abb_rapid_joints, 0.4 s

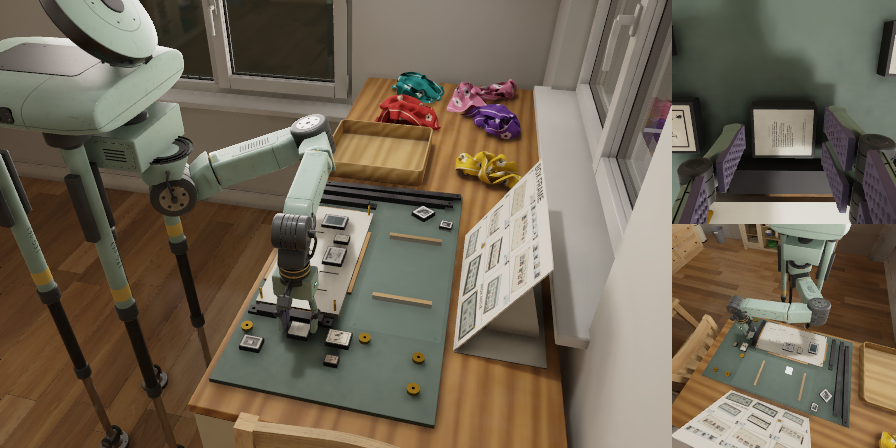R joints -32 104 86 117 76 87 4, 603 -200 48, 0 0 -100, -100 -1 0, 55. Torso joints 618. Base. Camera 909 -988 922, -22 78 -59, 97 26 -2
MoveAbsJ [-32.0,104.0,86.5,117.3,75.7,86.8,4.1], vmax, fine, tool0;
g_MoveTo 54.5;
Set_torso [618.3];
Set_base [0.0,0.0,0.0];

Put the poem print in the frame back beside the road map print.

MoveAbsJ [-32.0,103.3,87.7,117.7,77.1,85.8,3.9], vmax, fine, tool0;
